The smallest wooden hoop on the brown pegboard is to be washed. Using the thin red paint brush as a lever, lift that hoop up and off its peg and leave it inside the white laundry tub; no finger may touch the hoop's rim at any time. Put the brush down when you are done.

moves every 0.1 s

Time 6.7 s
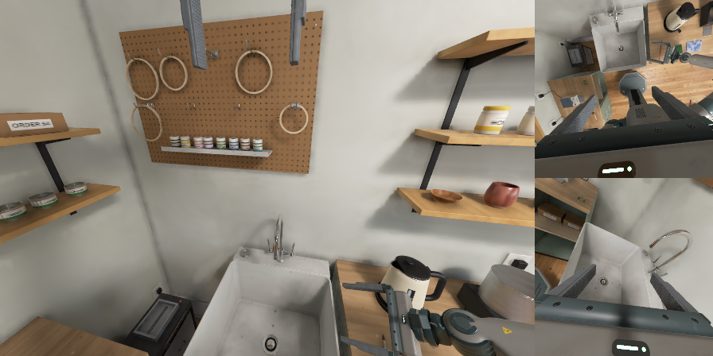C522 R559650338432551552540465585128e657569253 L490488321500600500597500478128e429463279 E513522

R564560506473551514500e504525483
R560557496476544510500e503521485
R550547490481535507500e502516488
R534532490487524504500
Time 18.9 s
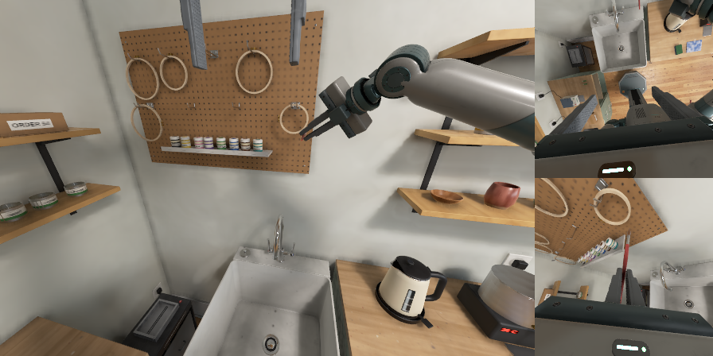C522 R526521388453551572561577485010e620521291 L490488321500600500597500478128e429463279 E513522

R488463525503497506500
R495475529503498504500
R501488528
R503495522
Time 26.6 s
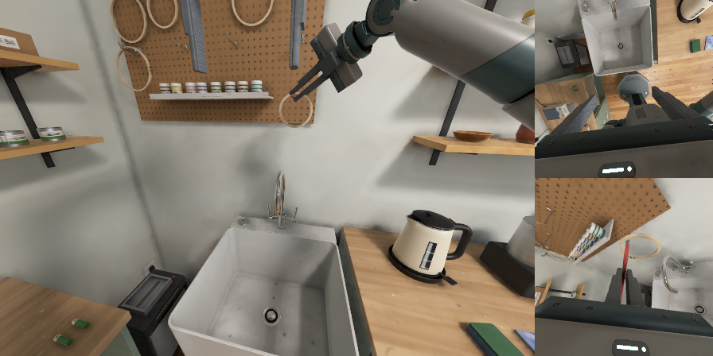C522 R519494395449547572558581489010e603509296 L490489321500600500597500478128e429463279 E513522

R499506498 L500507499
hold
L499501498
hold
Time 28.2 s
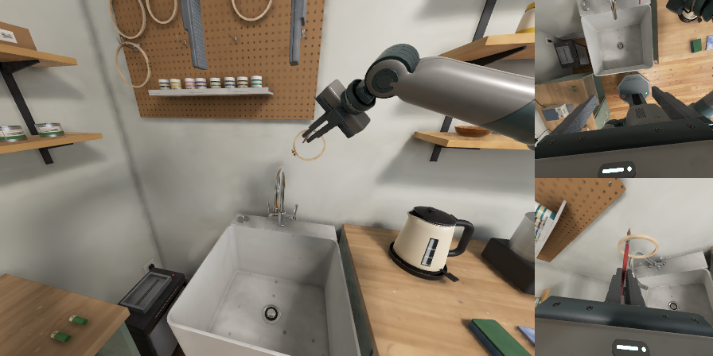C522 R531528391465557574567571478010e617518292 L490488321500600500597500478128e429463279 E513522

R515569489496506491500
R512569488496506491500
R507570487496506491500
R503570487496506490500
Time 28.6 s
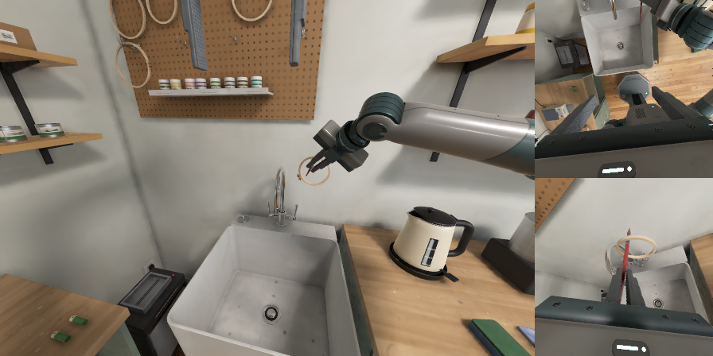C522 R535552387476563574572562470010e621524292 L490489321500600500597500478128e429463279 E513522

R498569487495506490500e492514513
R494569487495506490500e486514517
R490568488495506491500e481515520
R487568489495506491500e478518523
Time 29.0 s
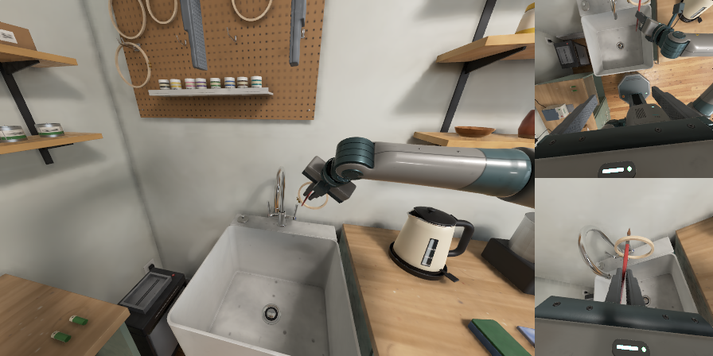C522 R533576383488569571576552462010e618529297 L490488321500600500597500478128e429463279 E513522

R485567490495506491500e472520526
R484567490495506492500e468521527
R483567491495506492500
R483567492495507492500
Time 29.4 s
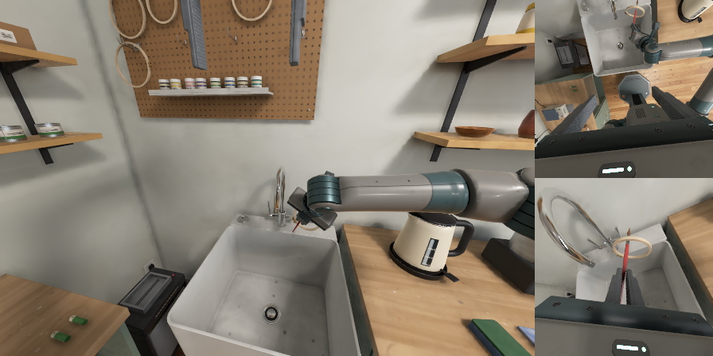C522 R528599381500574567578542453010e608536305 L490489321500600500597500478128e430463279 E513522

R484568494495507492500
R485568495495508492500
R487568495495508492500
R488567495495508493500
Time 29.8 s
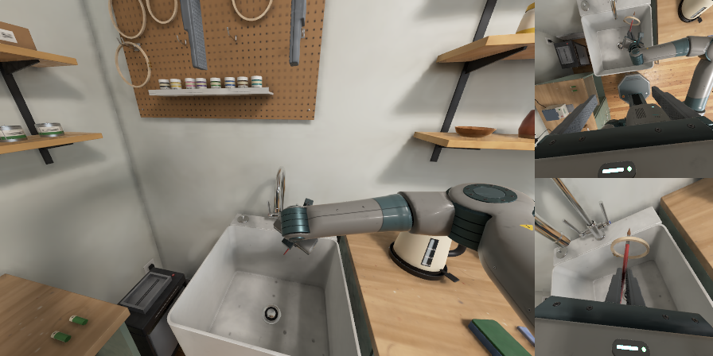C522 R523622379513578562576532444010e595547314 L490489321500600500597500478128e430463279 E513522

R489567494495508493500
R490568494495508494500e461540514
R490567494495508494500
R490564494495508494500
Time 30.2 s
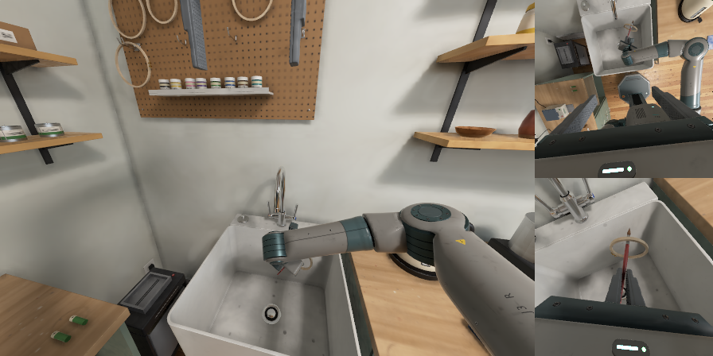C522 R520643378523580556573523436010e581561319 L490489321500600500597500478128e430463279 E513522

R491556493496507495500
R493547494497506496500
R495533495498504497500
R497522496498503498500
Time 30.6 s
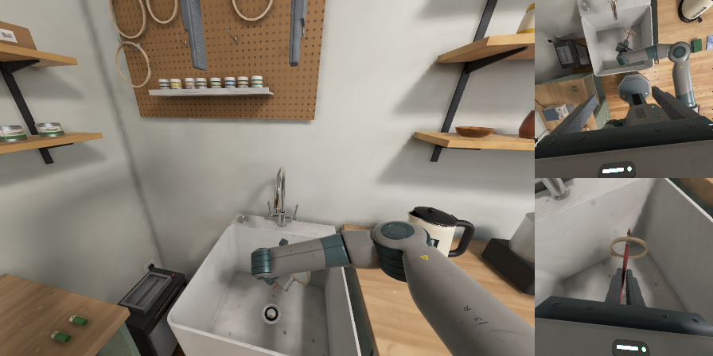C522 R517662376532581549569516429010e571573321 L490489321500600500597500478128e430463279 E513522

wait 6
R501499499
hold
L501499498
hold
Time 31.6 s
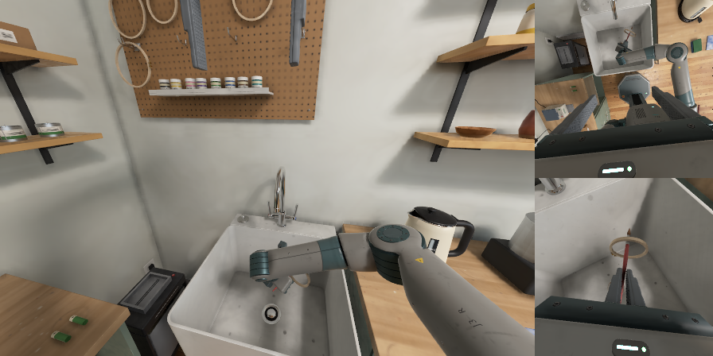C522 R517664376533581548568515428010e569575321 L490489321500600500597500478128e430463279 E513522

R501498499
hold
R501499499
R500503498
R498510497500501499500
R495521495499503498500
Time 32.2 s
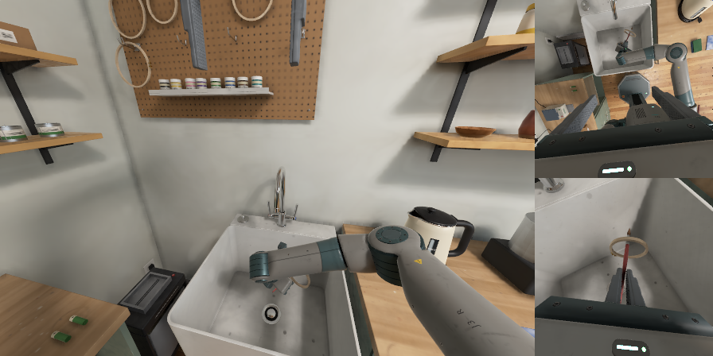C522 R517665376534581548568514428010e569576321 L490489321500600500597500478128e430463279 E513522

R492532492497505497500
R488542488496507496500
R484546485495508496500
R480547482495508496500e455537491
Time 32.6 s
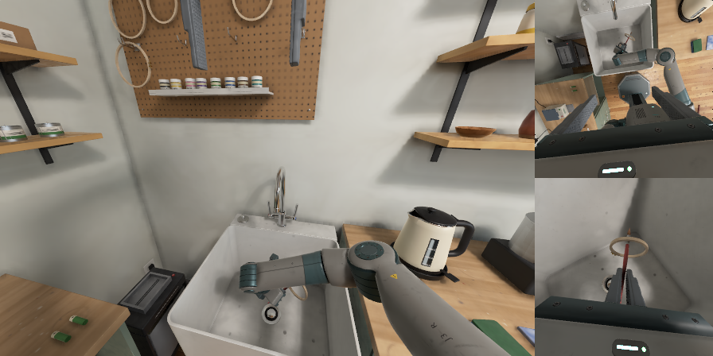C522 R513680372541582540562507422010e559586320 L490489321500600500597500478128e430463279 E513522

R479544481495508497500e455536489
R482539484495507497500e459530488
R489535488496506498500
R499532496
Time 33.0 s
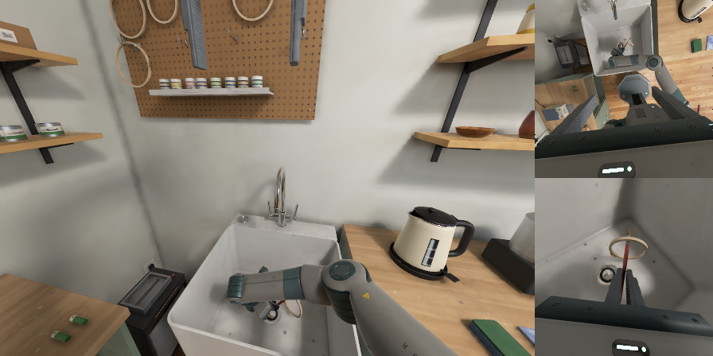C522 R507693367547582531555500417010e545597316 L490488321500600500597500478128e430463279 E513522

R509530503500502499500
R518524510
R524518515501500499500
R528511517
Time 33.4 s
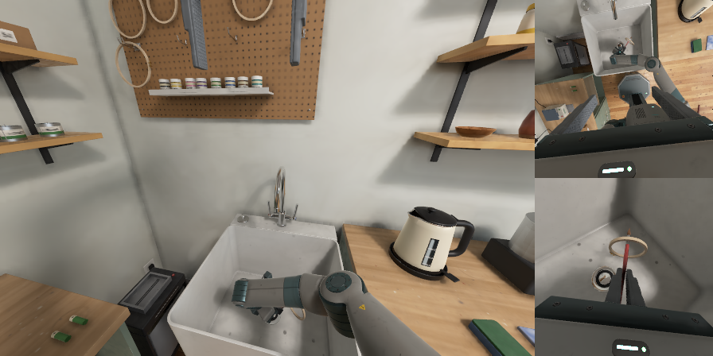C522 R513702371548582531554500416010e543603313 L491489321500600500597500478128e430463279 E513522

R530508518
R530507518
R530508518
R529509518499500502500
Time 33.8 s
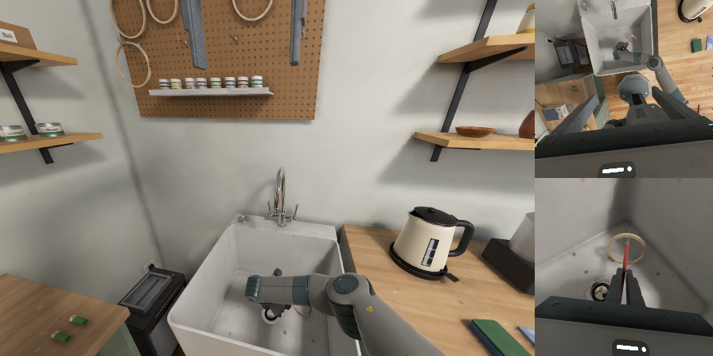C522 R523705377548582531554500416010e548605313 L490489321500600500597500478128e430463279 E513522

R528510517499500503500
R526512516498500505500
R525513515497500506500
R523513514495500508500
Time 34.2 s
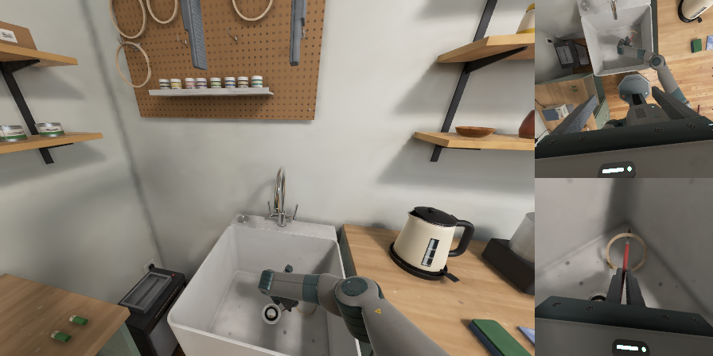C522 R531710383544585528554500416010e553607313 L490488321500600500597500478128e430463279 E513522

R521512513494500509500
R519511511493499512500
R517510510492499514500
R514508508492500514500
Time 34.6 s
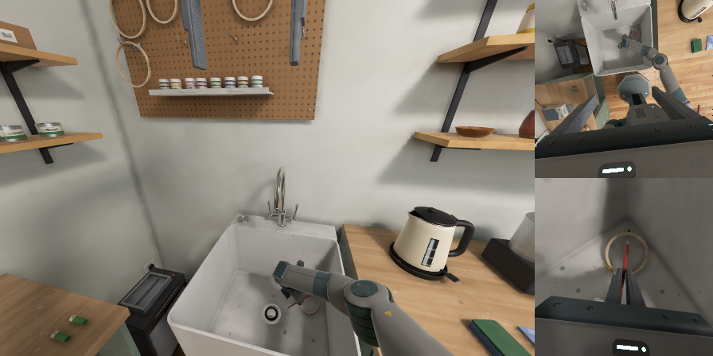C522 R538714387531593520555500416010e557609312 L490488321500600500597500478128e430463279 E513522

R511506506493500513500
R505503503494500510500
R501501499496500507500
R493499494
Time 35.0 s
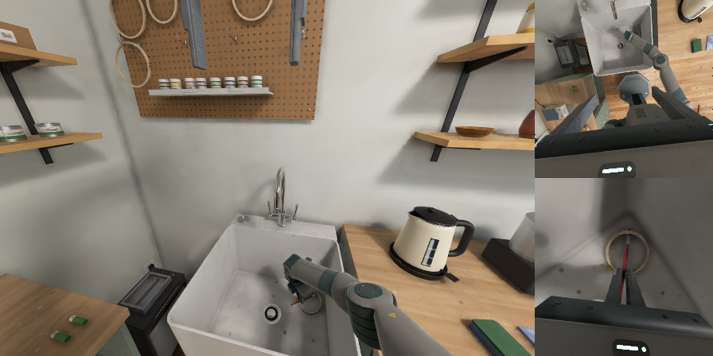C522 R539715389521597513555500416010e558610311 L490488321500600500597500478128e430463279 E513522

R487498489
R481497486
R481495485499500501500e500495502
R480490485e502492504
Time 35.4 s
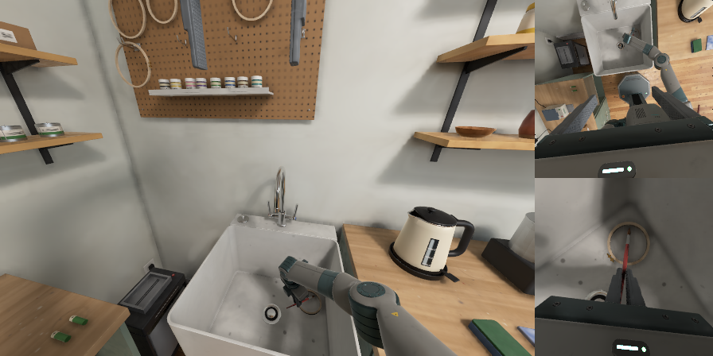C522 R533715384519597513555500416010e560609312 L490489321500600500597500478128e430463279 E513522

R481484485
R482475486
R483469487
R487471490
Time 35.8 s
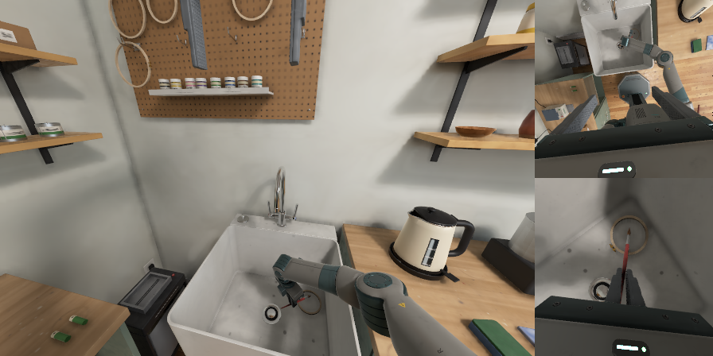C522 R527707380519597513555501416010e564604314 L490488321500600500597500478128e430463279 E513522

R492478493
R496488496
hold
hold
hold
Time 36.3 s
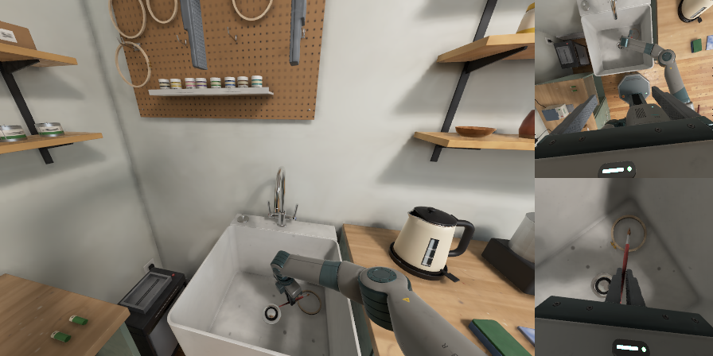C522 R525703379519597512555500416010e566601315 L490488321500600500597500478128e430463279 E513522

R502493498501499500500
R505485497501497499500
R510470496503494498500
R515457494504492498500e534467506
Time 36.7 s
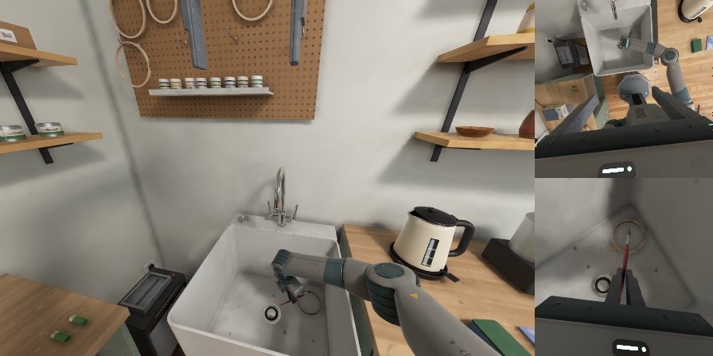C522 R527697379520597515558501419010e570598315 L490488321500600500597500478128e430463279 E513522

R518445492505490497500
R519438491505488496500
R517434490505487496500
R515432490506487496500
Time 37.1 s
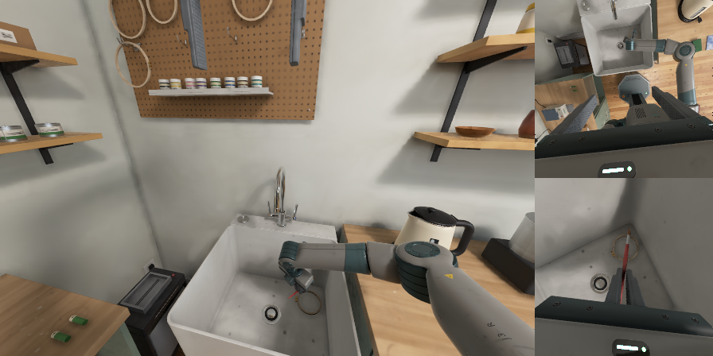C522 R533677376521595525569504428010e584583317 L490489321500600500597500478128e430463279 E513522

R515431489507488496500e533451497
R514431488508488495500
R515431487508488495500
R517433485508488495500
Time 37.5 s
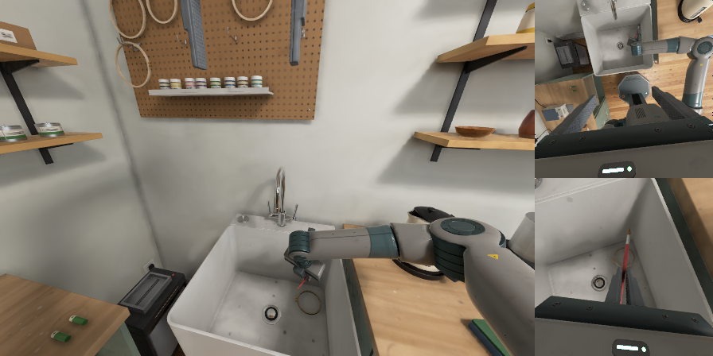C522 R538654372521590537579507439010e595567315 L490488321500600500597500478128e430463279 E513522

R523436483508488496500
R529440480507489496500
R538448477506490496500
R546458475505492497500e550468467
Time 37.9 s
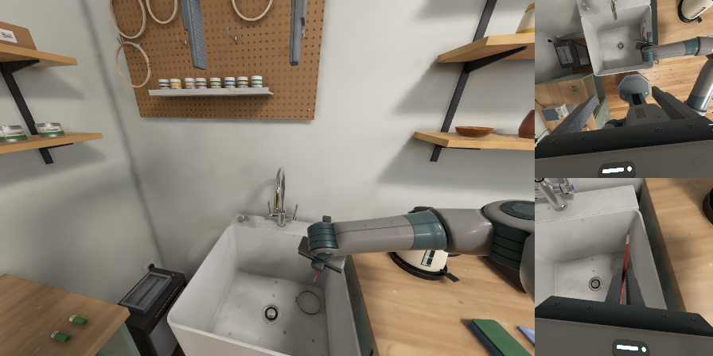C522 R548634366519586548587508451010e609553308 L490488321500600500597500478128e430463279 E513522

R554471472503493497500
R559482471501495498500
R561492470499497498500
R562499469499498498500
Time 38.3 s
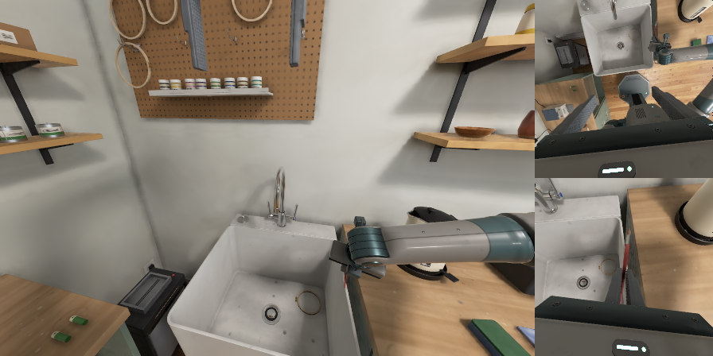C522 R567629356518584550590507456010e628547294 L490489321500600500597500478128e429463279 E513522

R561503468498499498500
R560506467
R560507466498500498500
R559507464499500498500e540506441
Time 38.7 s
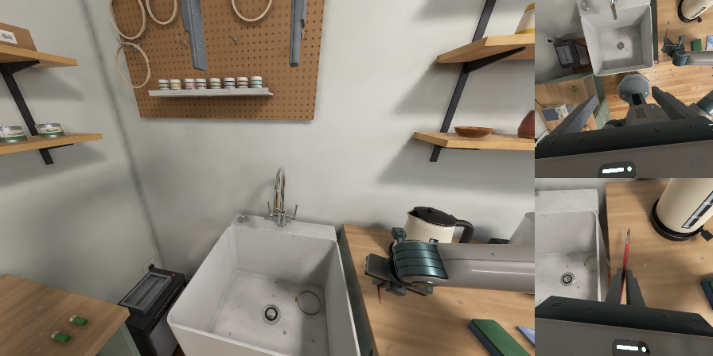C522 R588631345519585549590504457010e644548276 L490489321500600500597500478128e429463279 E513522

R558505462500499497500
R556503460500499497500
R554501458501499497500
R550501459501500497500
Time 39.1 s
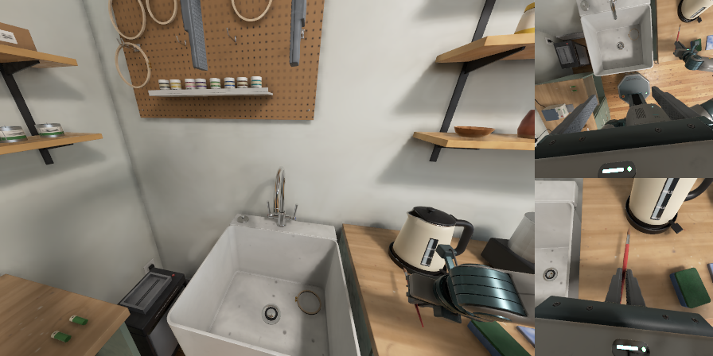C522 R607632332521584550591502458010e657551253 L490489321500600500597500478128e429463279 E513522

R542501464502500497500
R532504471
R520513481501500498500
R510521490
